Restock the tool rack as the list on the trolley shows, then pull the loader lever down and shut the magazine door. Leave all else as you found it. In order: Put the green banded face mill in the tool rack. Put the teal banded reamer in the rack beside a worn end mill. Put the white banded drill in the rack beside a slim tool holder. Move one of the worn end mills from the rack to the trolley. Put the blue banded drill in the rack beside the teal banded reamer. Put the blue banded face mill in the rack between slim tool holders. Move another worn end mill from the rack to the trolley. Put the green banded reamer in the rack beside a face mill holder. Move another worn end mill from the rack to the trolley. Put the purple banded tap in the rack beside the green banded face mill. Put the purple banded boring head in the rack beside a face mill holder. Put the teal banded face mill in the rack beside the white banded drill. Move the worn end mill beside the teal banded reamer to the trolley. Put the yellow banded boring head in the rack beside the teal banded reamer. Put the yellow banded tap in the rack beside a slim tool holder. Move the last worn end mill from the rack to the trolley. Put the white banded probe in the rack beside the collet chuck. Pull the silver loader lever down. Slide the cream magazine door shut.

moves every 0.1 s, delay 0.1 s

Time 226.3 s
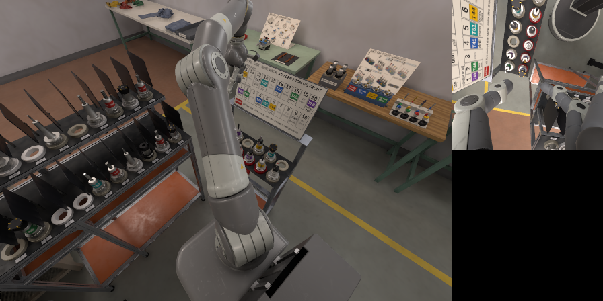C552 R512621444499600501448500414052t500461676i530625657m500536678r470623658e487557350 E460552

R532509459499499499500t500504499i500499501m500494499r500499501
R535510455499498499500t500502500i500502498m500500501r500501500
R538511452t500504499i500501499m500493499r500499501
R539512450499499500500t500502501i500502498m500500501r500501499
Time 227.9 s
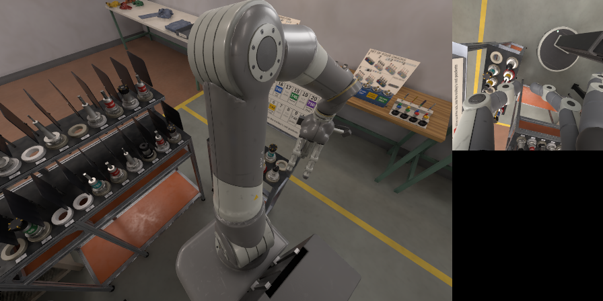C552 R578643359499600501457500410017t500476674i530618663m500517676r470621659e503529313 E460552

R523506471t500500501i500507494m500503501r500502498
R515504482t500502500i500505496m500497499r500499501
R507502492t500500501i500504496m500504502r500502498
Rm500503501
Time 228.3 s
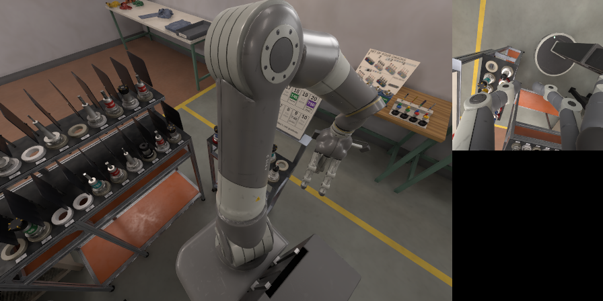C552 R587646347499600501458500409020t500476675i530623658m500519677r470623658e508528313 E460552

R500500501500499499500i500501499r500501499
hold
hold
hold
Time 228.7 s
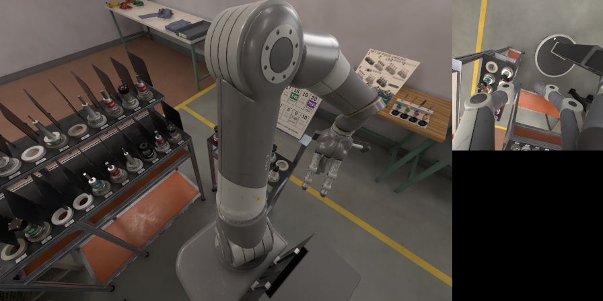C552 R588646348500600501458501409023t500475676i530625657m500522678r470625657e509528313 E460552

B503500507
B509500520
B516500534
B521501546
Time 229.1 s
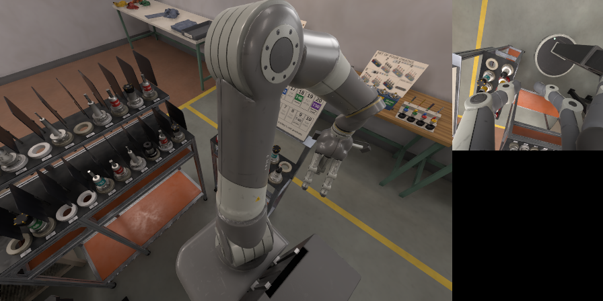C552 R587646348500600501458501409023t500476676i530625657m500522678r470625657e509528312 E460552

B526501557
R499499500 B530502565
R499499500 B532502571
R498500501 B533502572
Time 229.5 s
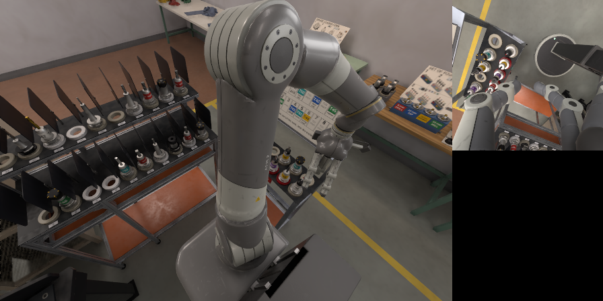C552 R587646348500600501458501409023t500476676i530625657m500522678r470625657e511528311 E460552

B533502572
B532502570
B530502564
B526502555
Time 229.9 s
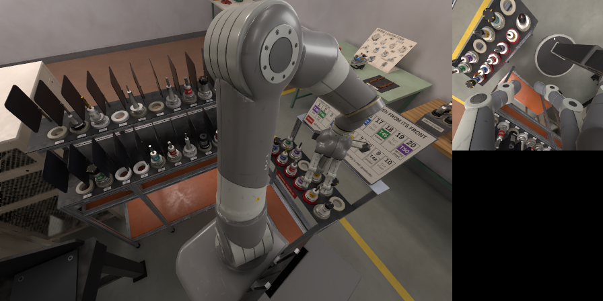C552 R587646348500600500458500409023t500476676i530625657m500522678r470625657e511528311 E460552

B520501544
B515501531
R502500498 B509501519
R501500499 B505500505
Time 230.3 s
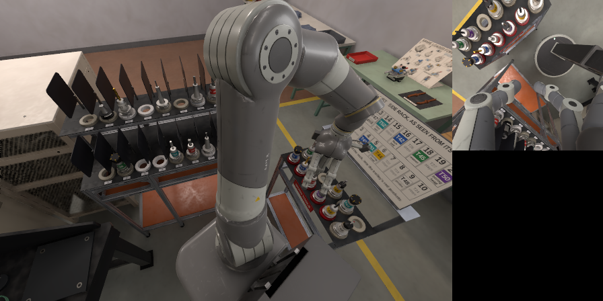C552 R587646348500600500458500409023t500476676i530625657m500522678r470625657e509528312 E460552

R502500499 B512500490
B527500476
R498500502 B541499464
B550498454
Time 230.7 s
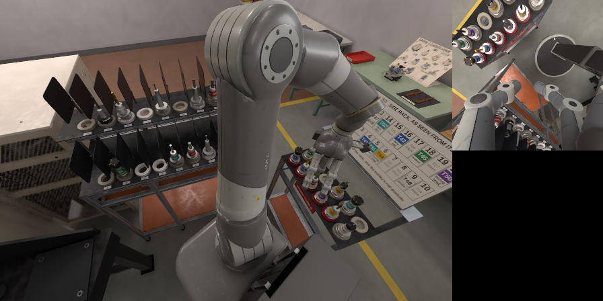C552 R588646348500600501458501409023t500476676i530625657m500522678r470625657e509528312 E460552

B555498451
R502500499500501500500 B554498453
B548498458
B537499467
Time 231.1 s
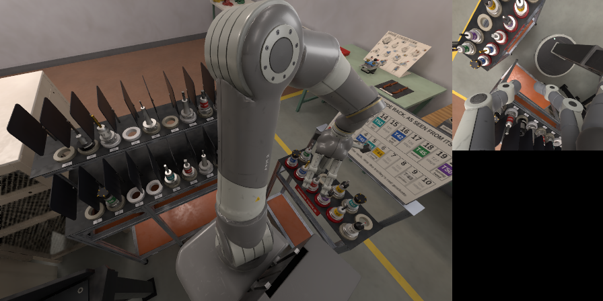C552 R588646347500600501458501409023t500476676i530625657m500522678r470625657e510528310 E460552

B523499480
hold
R501500498
hold
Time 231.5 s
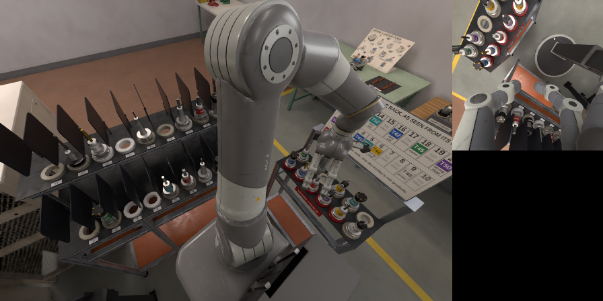C552 R588646347500600500458501409023t500476676i530625657m500522678r470625657e509528312 E460552

hold
hold
hold
R501499499
